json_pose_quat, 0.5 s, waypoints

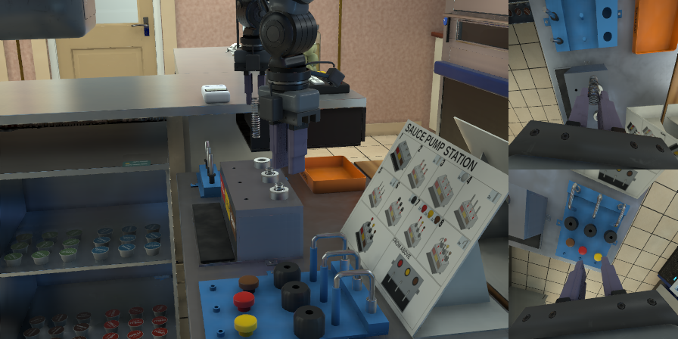R 415 -384 274, 0 0 -100, 49 -87 0, 29. L 450 159 273, 0 1 -100, 96 -28 0, 20. Base. Camera 217 -1286 561, 15 94 -31, 99 -16 -2
{"right": {"position": [0.415, -0.384, 0.274], "rotation": [0.000, -0.967, -0.254, -0.001], "gripper": 0.029}, "left": {"position": [0.450, 0.159, 0.273], "rotation": [0.003, -0.801, -0.599, -0.001], "gripper": 0.020}, "base": [0.000, 0.000, 0.000]}

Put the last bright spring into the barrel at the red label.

{"right": {"position": [0.415, -0.384, 0.273], "rotation": [-0.001, -0.967, -0.254, -0.002]}, "left": {"position": [0.456, 0.101, 0.242], "rotation": [0.001, -0.867, -0.498, 0.000], "gripper": 0.015}}
